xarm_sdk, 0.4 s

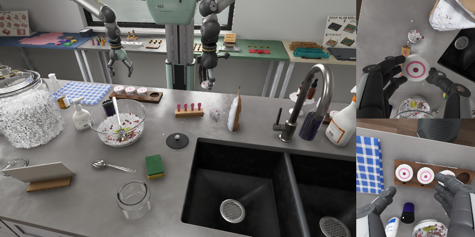R 399 -242 1057, 0 0 -100, -22 98 0, 78, tips 0 -50 145, 23 46 147, 0 46 147, -23 47 147. L 564 270 1127, -1 1 -100, 91 41 -1, 53, tips 0 35 144, 23 -29 146, 0 -35 146, -23 -23 146. Base. Camera 1437 333 1597, -77 -18 -62, -21 98 -3
right.set_servo_cartesian([398.9, -242.5, 1056.9, 179.9, 0.1, -167.2])
right.set_gripper_position(527)
right.move_thumb(0.0, -49.5, 144.7)
right.move_index(23.0, 46.3, 146.9)
right.move_middle(0.0, 46.4, 146.6)
right.move_ring(-23.0, 46.5, 146.9)
left.set_servo_cartesian([564.2, 270.0, 1126.7, -179.6, -0.6, 114.0])
left.set_gripper_position(357)
left.move_thumb(0.0, 35.4, 144.2)
left.move_index(23.0, -28.5, 146.1)
left.move_middle(0.0, -35.2, 146.5)
left.move_ring(-23.0, -23.2, 146.2)
base.move(0.0, 0.0, 0.0)

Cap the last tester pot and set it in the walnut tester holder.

right.set_servo_cartesian([398.2, -242.6, 1057.1, 179.9, 0.1, -167.2])
right.set_gripper_position(529)
right.move_thumb(0.0, -49.1, 144.7)
right.move_index(23.0, 46.0, 146.8)
right.move_middle(0.0, 46.8, 146.6)
right.move_ring(-23.0, 46.2, 146.7)
left.set_servo_cartesian([545.0, 295.7, 1038.5, -180.2, -0.9, 124.8])
left.set_gripper_position(259)
left.move_thumb(0.0, 3.7, 134.3)
left.move_index(23.0, -9.7, 141.2)
left.move_middle(0.0, -15.4, 142.5)
left.move_ring(-23.0, -6.7, 141.2)
